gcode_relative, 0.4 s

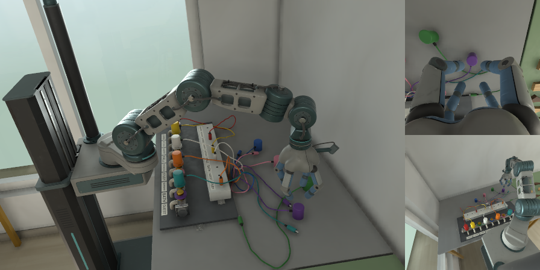R 618 -332 110, 0 0 -100, -79 -61 0, 54, tips 0 -36 157, 37 0 157, 0 37 158, -37 0 158. Base. Camera 291 -1046 782, 7 85 -52, 98 -14 -10

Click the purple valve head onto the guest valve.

G91 G1 X7.8 Y1.6 Z-23.1 A0.0 B0.0 C-10.0 S54.1
